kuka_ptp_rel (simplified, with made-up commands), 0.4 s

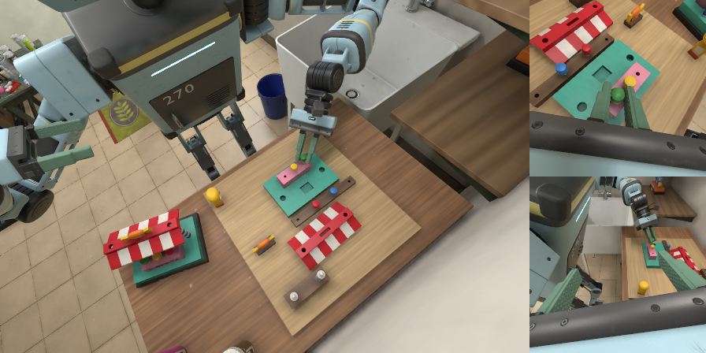R joints 44 58 25 130 -38 90 -39, 267 -258 351, -5 92 -38, 96 14 22, 110. L joints 97 66 -90 134 -119 39 20, 434 142 98, 42 -61 -67, -83 -55 -2, 19. Torso joints 452. Base. Camera 710 -67 682, -44 14 -89, 53 84 -13

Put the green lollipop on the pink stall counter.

L: PTP_REL {A1 -1.25, A2 -0.20, A3 -0.28, A4 -0.43, A5 -1.51, A6 -0.71, A7 0.20}
L: GRIP(14.3)
